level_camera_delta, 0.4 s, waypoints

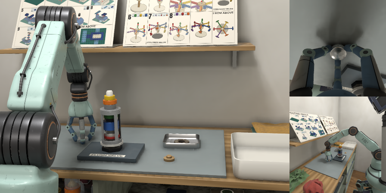R -250 424 1327, 0 100 0, 95 0 -30, 38, tips 0 -26 147, 24 14 147, -24 14 146. Base. Camera 450, -1 20 98, 100 3 0

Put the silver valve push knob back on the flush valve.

R501473499500500500483t500533481i461477470m540478470 B500500500
